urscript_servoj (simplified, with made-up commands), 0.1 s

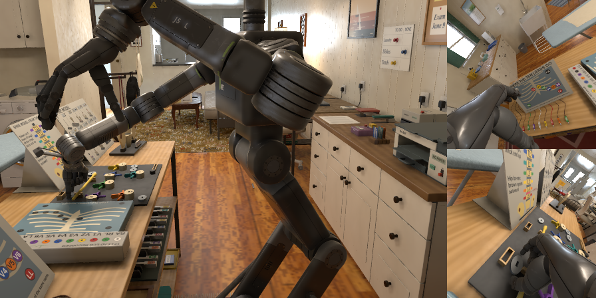R joints 55 21 -70 48 27 -89 130, 545 -322 793, 14 -1 -99, -10 -100 -1, 31, tips 15 15 124, 15 79 125, 6 43 74, -10 40 66, -21 39 60. L joints 72 69 -45 113 71 -91 36, 422 351 1176, -1 3 -100, -100 0 1, 96, tips 15 12 123, 21 -106 124, 4 -106 125, -13 -107 122, -28 -104 102. Torso joints 367. Base. Camera 379 1037 1297, -28 -92 -27, -95 30 -2
right: servoj([0.9536, 0.3695, -1.2275, 0.8425, 0.4770, -1.5480, 2.2636])
right: rq_move(172)
right: set_thumb([0.015, 0.015, 0.124])
right: set_index([0.015, 0.079, 0.125])
right: set_middle([0.006, 0.043, 0.074])
right: set_ring([-0.010, 0.040, 0.066])
right: set_little([-0.021, 0.039, 0.060])
left: servoj([1.2567, 1.2108, -0.7917, 1.9731, 1.2415, -1.5889, 0.6253])
left: rq_move(0)
left: set_thumb([0.015, 0.012, 0.123])
left: set_index([0.021, -0.106, 0.124])
left: set_middle([0.004, -0.106, 0.125])
left: set_ring([-0.013, -0.107, 0.122])
left: set_little([-0.028, -0.104, 0.102])
set_torso([0.367])
set_base([0.000, 0.000, 0.0000])

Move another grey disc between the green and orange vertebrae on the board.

right: servoj([0.9501, 0.3407, -1.2270, 0.7734, 0.4673, -1.5106, 2.2591])
right: rq_move(192)
right: set_thumb([0.015, 0.020, 0.124])
right: set_index([0.015, 0.074, 0.125])
right: set_middle([0.005, 0.043, 0.074])
right: set_little([-0.021, 0.039, 0.059])
left: servoj([1.2568, 1.2120, -0.7911, 1.9744, 1.2427, -1.5889, 0.6258])
set_base([0.000, 0.000, -0.0001])
